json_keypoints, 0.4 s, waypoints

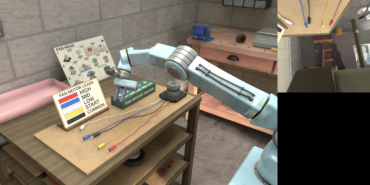R 711 101 968, -21 66 -72, -95 -32 -2, 19. Base. Camera 18 790 1484, 57 -69 -45, -77 -64 0
{"arm": {"points": [735.4, 21.8, 1055.3, 729.1, 107.1, 968.9, 692.5, 94.7, 968.0]}, "base": [0.0, 0.0, 0.000]}

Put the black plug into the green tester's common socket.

{"arm": {"points": [736.8, 81.2, 967.8, 767.4, 155.2, 876.4, 729.1, 160.4, 876.0]}, "base": [0.0, 0.1, 0.000]}
